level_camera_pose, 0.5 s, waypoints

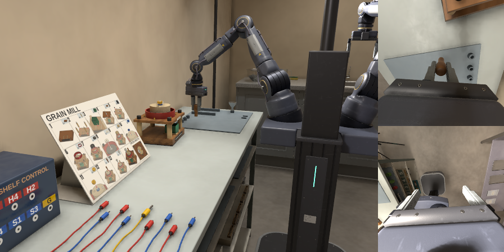R 890 75 1650, 0 100 0, 94 0 -35, 110. L 39 357 1657, 0 100 0, -83 0 55, 24. Base. Camera 474, 0 27 96, 100 0 0
R722519663500600500594500465110 L510589664500600500417500555024 B500500500

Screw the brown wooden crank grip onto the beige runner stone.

R722519662 L499578656500600500400500501013
